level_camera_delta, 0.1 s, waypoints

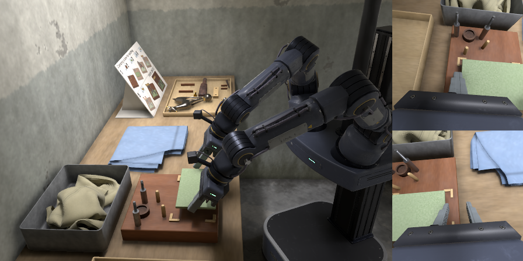R -23 630 925, -54 84 5, 7 -1 100, 41. L -38 631 704, -55 84 3, 6 1 100, 0. Base. Camera 731, -2 49 87, 100 5 0

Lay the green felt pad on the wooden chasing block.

R489519502500501508501 L487519504501501508500 B500500500
